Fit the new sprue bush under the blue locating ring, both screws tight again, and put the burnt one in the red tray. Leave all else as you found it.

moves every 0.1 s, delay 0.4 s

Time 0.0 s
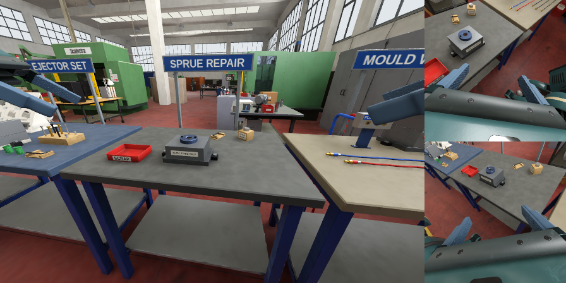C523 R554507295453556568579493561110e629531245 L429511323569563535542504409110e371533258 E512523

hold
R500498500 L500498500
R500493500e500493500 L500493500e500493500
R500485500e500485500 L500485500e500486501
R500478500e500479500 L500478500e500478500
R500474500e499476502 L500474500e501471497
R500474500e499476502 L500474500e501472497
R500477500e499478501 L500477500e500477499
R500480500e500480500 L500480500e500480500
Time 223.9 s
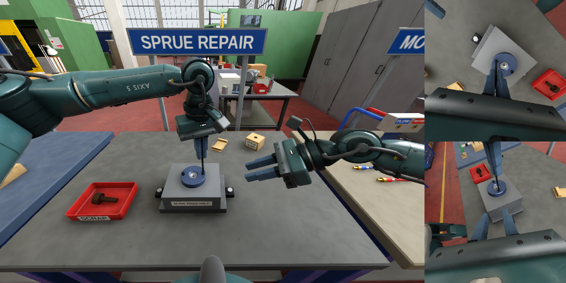C535 R523569315418554519523499597030e630541262 L493568329501600501405501470005e422521305 E500534

L501505500500534500500
L500505500500514500500
hold
hold
L499499501500496500500
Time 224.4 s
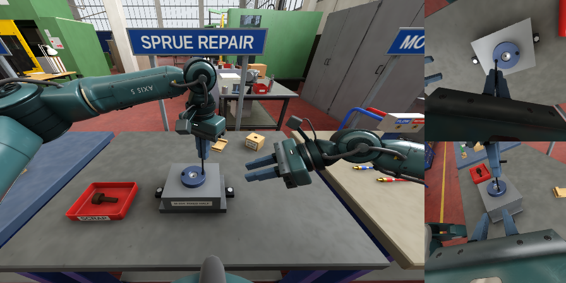C535 R523569315418554519523499597030e630541262 L495568329501600501422500562005e423525306 E500534

L499494501500490500500
L498493501500472500500
L498495500500454500500e500489497
L497498501500444500500e498488496
L496498501500443500500
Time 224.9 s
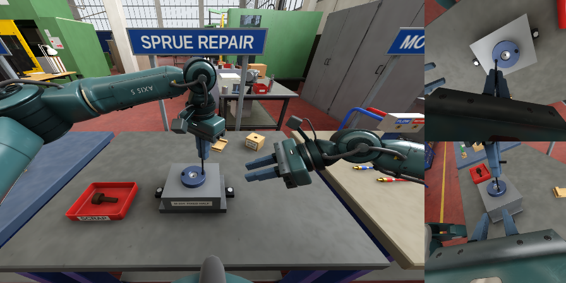C535 R523569315418554519523500597030e630541262 L494567329501600501420500559005e423524306 E500534

L496499500500443500500
L497499499500443500500
L498499498500442499500e499489496
L498499497500442499500
L498499497500443500500
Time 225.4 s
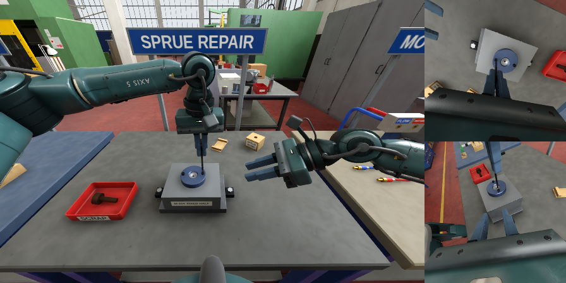C535 R523569315418554519523500597030e630541262 L493566329500600501402500481005e423520304 E500534

L498499497500443500500
L500499497500442500500e501487495
L500500496500442500500
L501499496500443500500
L502500497500443500500
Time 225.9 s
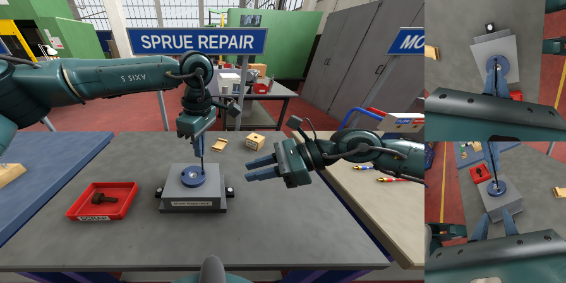C535 R523569315418554519523500597030e630541262 L492565328499600500466500406005e422515303 E500534

L502500498500443500500e504486494
L502500499500443500500
L503499499501442500500
L503500499500442500500
L504500499500443500500
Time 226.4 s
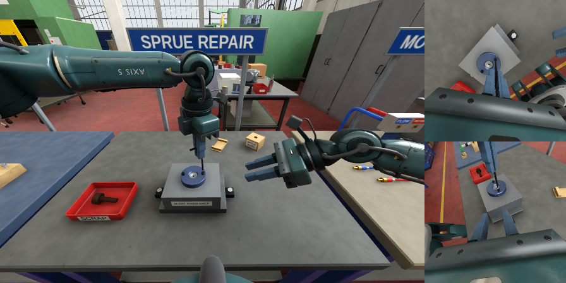C535 R523569315418554519523500597030e630541262 L492565326499600499564500423005e422509300 E500534

L503500500500443500500e507485492
L503500501500442500500
L503500502500442500500
L503500502500443500500
L502500503501443500500
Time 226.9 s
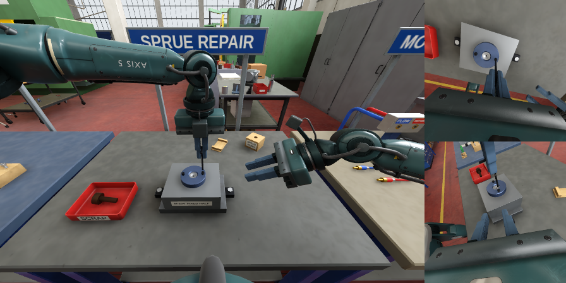C535 R523569315418554519523500597030e630541262 L494565326500600499599500515005e425503297 E500534

L501500503501443500500e510483489
L501500503500446500500
L500500502500464500500
L500500501500485500500
L500500500500497500500
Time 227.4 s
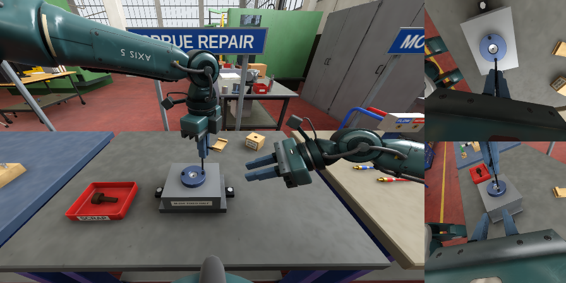C535 R523568315418554519523500597030e630541262 L495565327501600500528500596005e430493292 E500534

hold
hold
L500503499500521499500
L499506497500542499500
L498507497500552499500
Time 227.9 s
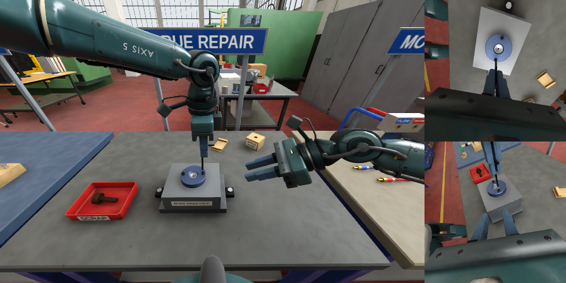C535 R523569315418554519523500597030e630541262 L495565328501600500495500600005e432491290 E500534

L499505497500550500500
L500505498500532500500
L500506499500515500500
L499504500500515500500
L499503499500527500500
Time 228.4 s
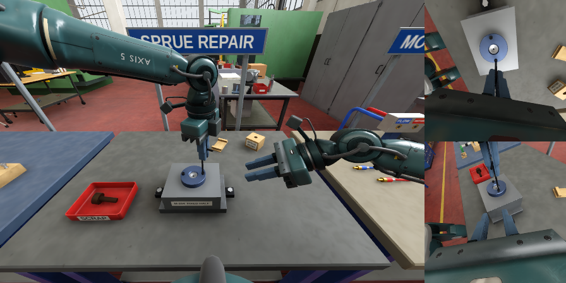C535 R523569315418554519523500597030e630541262 L495567327502600499550500587005e429495293 E500534

L498501499500541500500
L497501499500550500500
L497501500500555500500e494512506
L497501501500556500500
L497501501500556500500
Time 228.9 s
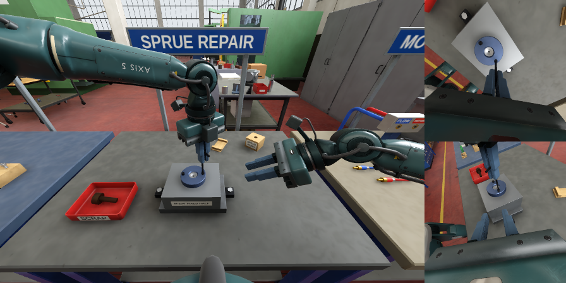C535 R523569315418554519523500597030e630541262 L494569326501600499583500555005e427499296 E500534

L497501502500556500500
L498501502500557500500
L498501503500557500500e497510504
L499501503500556500500
L499501503500556500500
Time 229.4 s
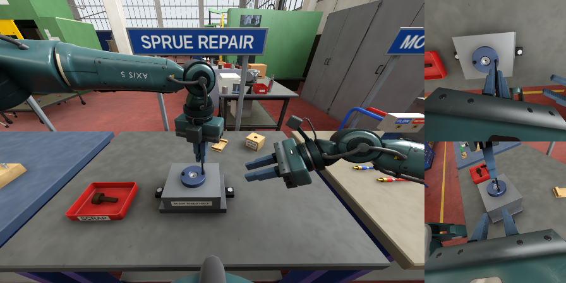C535 R523569315418554519523500597030e630541262 L492569326499600498588500452005e423508300 E500534

L500501504500557499500
L500501504500557499500
L501501503500556500500
L502501503500556500500e500508503
L502501503500556500500
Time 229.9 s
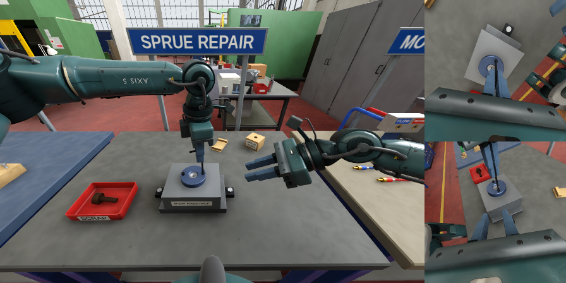C535 R523569315418554519523500597030e630541262 L492569327498600500515500401005e422512302 E500534

L503501502500557500500
L503501502500557500500
L503501501500557500500
L503501500500556500500e500507502
L503501500500556500500
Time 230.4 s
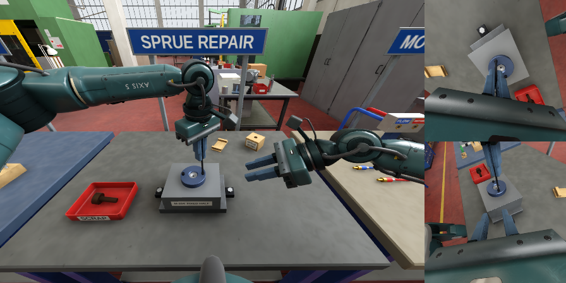C535 R523569315418554519523500597030e630541262 L492569329499600501418500443005e422519304 E500534

L503501499500556500500
L503501499500553501500
L502501499500534501500
L501501500500514500500
hold
